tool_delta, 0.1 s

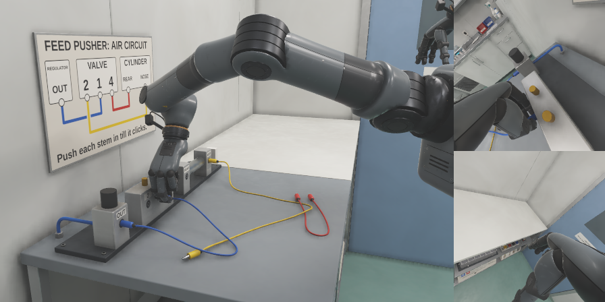R 634 51 1256, 0 100 0, -14 0 99, 96, tips 17 -13 122, 29 106 123, 6 107 125, -18 107 121. L -147 358 914, 7 98 19, 28 -20 94, 6, tips 16 -36 123, 25 -59 125, 6 -58 125, -14 -43 56. Base. Camera 430, 0 26 97, 100 0 0

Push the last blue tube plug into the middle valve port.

R502501500500500500500 L512503500500501500494t505476491i499513495m500511495r500500500 B500500500
